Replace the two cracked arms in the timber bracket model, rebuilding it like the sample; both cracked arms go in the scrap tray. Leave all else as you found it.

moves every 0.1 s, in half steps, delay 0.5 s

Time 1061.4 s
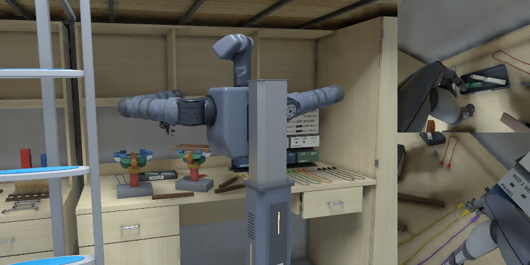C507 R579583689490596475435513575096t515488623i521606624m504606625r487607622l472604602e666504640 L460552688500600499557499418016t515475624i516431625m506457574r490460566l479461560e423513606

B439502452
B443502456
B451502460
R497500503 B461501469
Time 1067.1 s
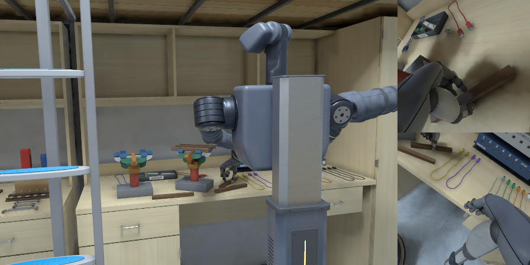C507 R630582621482596479460512591096t515488623i521606624m504606625r487607622l472604602e697504552 L536617677501600500586500449010t515471624i516434625m506457574r490460566l479461560e511545602

Lt500497499i500504499m500500499r500500499l500500499
Lm500500497r500500497l500500497
Lt500495499i501505499
L498500499m500500497r500500497
Lm500500497r500500497l500499498
Lm500500497r500499498
Lm500500497r500499498l500499498
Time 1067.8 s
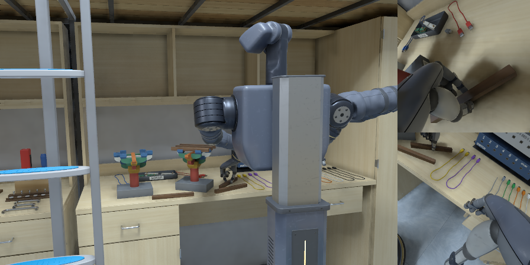C507 R630582621482596479460512591096t515488623i521606624m504606625r487607622l472604602e697504552 L536617677501600500586500449006t515468624i515438625m507457574r490460565l479461559e511545602

L499496502
L500490500
L500474500
L500454500
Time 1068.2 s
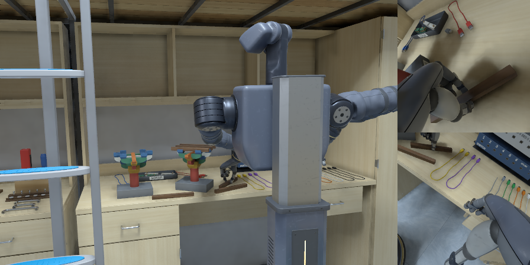C507 R630582621482596479460512591096t515488623i521606624m504606625r487607622l472604602e697504552 L536617677501600500586500449006t515468624i516439625m507456570r490460562l478460556e511545602

L500428500
L500408500e473452514
L500394500e473440514
L500388500
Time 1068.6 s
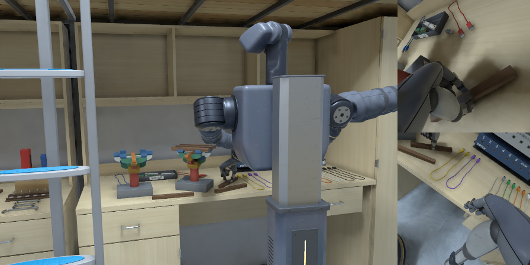C507 R630582621482596479460512591096t515488623i521606624m504606625r487607622l472604602e697504552 L536616677501600500586500449006t515468624i516439625m507456567r490459560l478459554e509544602

L500386500
L500386500
L498388499
L497390500e495438503
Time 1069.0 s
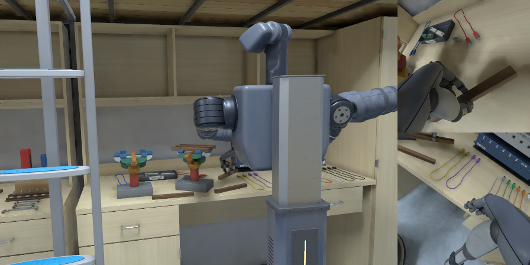C507 R630582621482596479460512591096t515488623i521606624m504606625r487607622l472604602e697504552 L536602677501600500586500449006t515468624i516439625m507456567r490459560l478459554e505537604

L483404496500504503500e482442500
L458428491500508503500
L431458486502512501500
L405482483503516503500
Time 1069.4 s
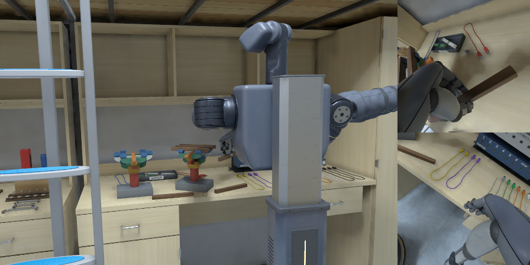C507 R630582621482596479460512591096t515488623i521606624m504606625r487607622l472604602e697504552 L536578677501600500586500449006t515468624i516439625m507456567r490459560l478459554e501525606

L389496480505520504500
L387500479505522504500e382496457
L391500477503522503500
L391498477503520503500
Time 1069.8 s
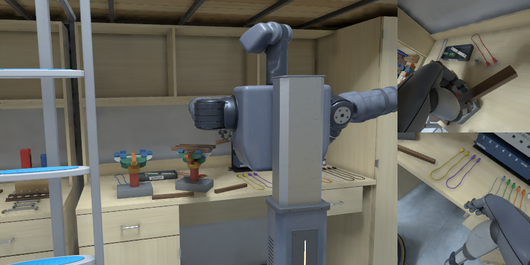C507 R631582621482596479460512591096t515488623i521606624m504606625r487607622l472604602e697504552 L530556676499600501584501445006t515468624i516439625m507456567r490459560l478459554e490513605

L389500477503520505500
L387498479503520505500e410500427
L390500479505520504500e416500422
L390498479505520504500e423504418
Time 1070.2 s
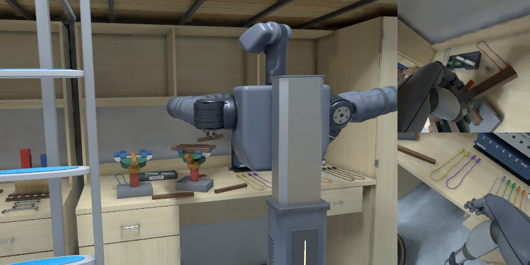C507 R630582621482596479460512591096t515488623i521606624m504606625r487607622l472604602e697504552 L507555672497600504574505433006t515468624i516439625m507456567r490459560l478459554e465513596

L390498479505522504500e433506418
L389498477505522504500e441504417
L389500477505520504500
L389500477505520504500
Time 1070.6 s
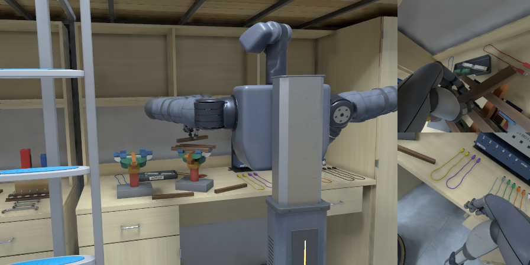C507 R630582621482596479460512591096t515488623i521606624m504606625r487607622l472604602e697504552 L483555668495600508563509423006t515468624i516439625m507456567r490459560l478459554e446514581

L390502479505520504500
L390502479506520502500
L387504479506520502500
L389506477506520502500
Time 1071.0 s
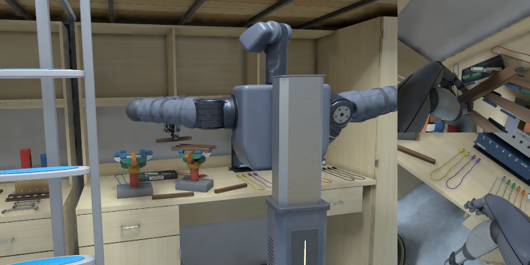C507 R630582621482596479460512591096t515488623i521606624m504606625r487607622l472604602e697504552 L462555664494599512551513415006t515468624i516439625m507456567r490459560l478459554e435515568

L402508481504520501500
L419514485504516501500e490498471
L444516489503510503500
L473518495
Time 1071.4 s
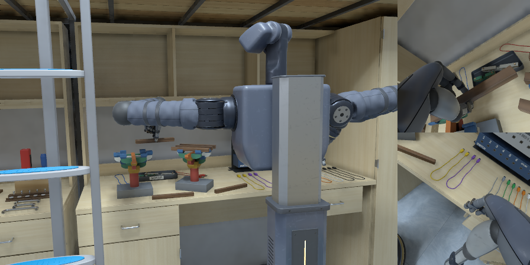C507 R630582621482596479460512591096t515488623i521606624m504606625r487607622l472604602e697504552 L436555659494598517536518408006t515468624i516439625m507456567r490459560l478459554e426517548

L494516498500502500500
L500508500
hold
hold
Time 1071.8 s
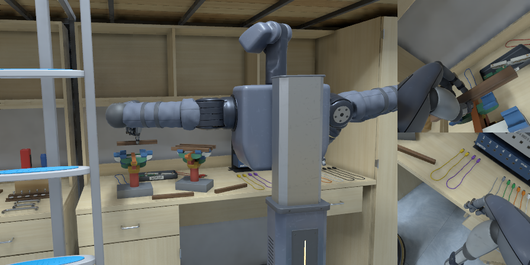C507 R630582621482596479460512591096t515488623i521606624m504606625r487607622l472604602e697504552 L417557655495598520525521405006t515468624i516439625m507456567r490459560l478459554e425518542

hold
L501508498502498501500
L501514496503498500500
L498518496
